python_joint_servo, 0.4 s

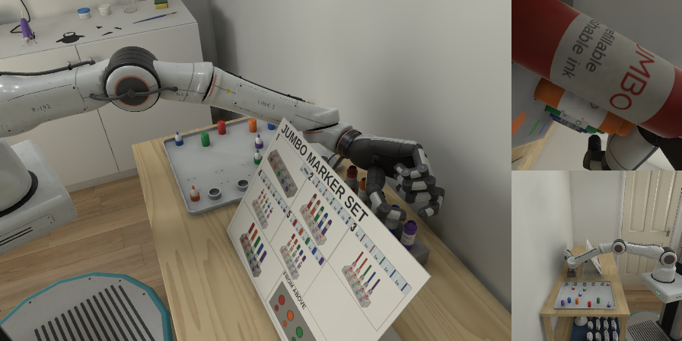R joints 28 75 44 -120 70 19, 673 -629 126, -55 -82 -16, 82 -57 4, 8, tips 24 45 155, 25 89 157, 9 62 105, -14 57 94, -31 55 84. Torso joints 496. Base. Camera 130 -900 715, 44 63 -64, 79 -61 -6
arm.servo_j([0.494, 1.317, 0.767, -2.099, 1.229, 0.332])
arm.gripper.move(0.008)
arm.move_thumb(0.024, 0.045, 0.155)
arm.move_index(0.025, 0.089, 0.157)
arm.move_middle(0.009, 0.062, 0.105)
arm.move_ring(-0.014, 0.057, 0.094)
arm.move_little(-0.031, 0.055, 0.084)
torso.move(0.496)
base.move(0.000, 0.000, 0.000)

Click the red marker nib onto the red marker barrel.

arm.servo_j([0.442, 1.151, 0.947, -1.956, 1.207, 0.375])
arm.gripper.move(0.009)
arm.move_thumb(0.024, 0.045, 0.154)
arm.move_index(0.026, 0.088, 0.157)
arm.move_little(-0.030, 0.055, 0.084)
